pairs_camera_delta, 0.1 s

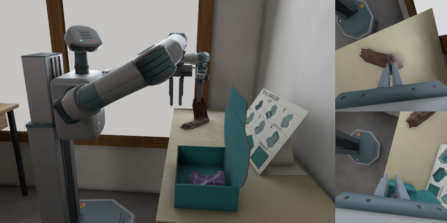R 36 -40 1093, -1 95 30, 100 0 5, 26. L 199 -74 1565, -6 97 23, 28 -20 94, 8. Base. Camera 1324, 1 -96 -29

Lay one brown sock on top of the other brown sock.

R: position x=+0 y=+0 z=+0 | L: position x=-30 y=+30 z=-52 rotation rx=-1.8 ry=+9.3 rz=+3.8 grip=-2 | base forward=+0 left=+0 turn_left=+0.0
